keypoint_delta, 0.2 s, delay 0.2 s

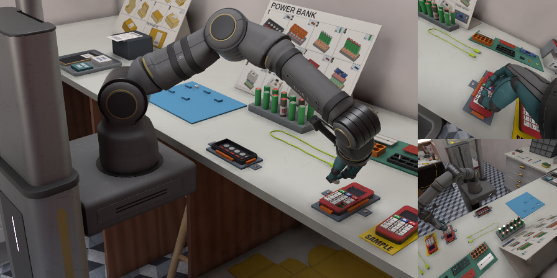R 263 581 999, -36 90 24, 77 15 62, 0, tips 15 29 91, 16 46 92, 5 37 58. Base. Camera 640, 0 44 90, 100 0 0

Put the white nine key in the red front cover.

R513530474504501504506501502t500503498i500498498m500500501
